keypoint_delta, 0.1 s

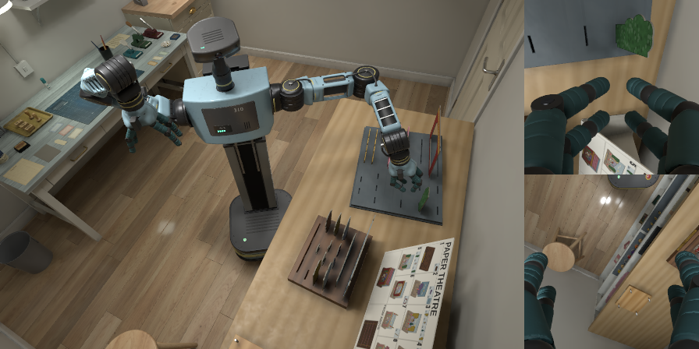R -382 593 602, 0 100 0, 100 0 8, 112, tips 19 -66 131, 19 66 131, -19 66 131, -19 -66 131. L 394 951 628, 33 93 -13, 87 -36 -33, 14, tips 19 21 131, 19 -10 131, -19 -10 131, -19 21 131. Base. Camera 1162, -10 79 60, 99 13 0

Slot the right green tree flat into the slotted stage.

R500500500500500500500499500i500500500m500500500 L561518511496502504504499499t500500500i500500500m500500500r500499500 B500500500
